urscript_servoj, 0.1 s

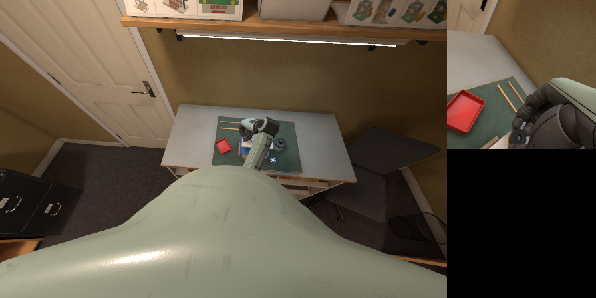R joints 23 11 108 25 -91 -38, 583 -107 179, -1 0 -100, 93 38 0, 23, tips 21 35 148, 31 76 150, 7 77 149, -13 51 68. Torso joints 833. Camera 94 3 915, 47 2 -88, 4 -100 0
servoj([0.4074, 0.1979, 1.8778, 0.4441, -1.5933, -0.6712])
rq_move(204)
set_thumb([0.021, 0.035, 0.148])
set_index([0.031, 0.076, 0.150])
set_middle([0.007, 0.077, 0.149])
set_ring([-0.013, 0.051, 0.068])
set_torso([0.833])

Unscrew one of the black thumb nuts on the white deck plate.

servoj([0.3331, 0.1271, 1.9709, 0.2324, -1.4878, -0.3449])
rq_move(201)
set_thumb([0.021, 0.035, 0.149])
set_index([0.031, 0.077, 0.150])
set_middle([0.008, 0.078, 0.149])
set_ring([-0.013, 0.050, 0.074])
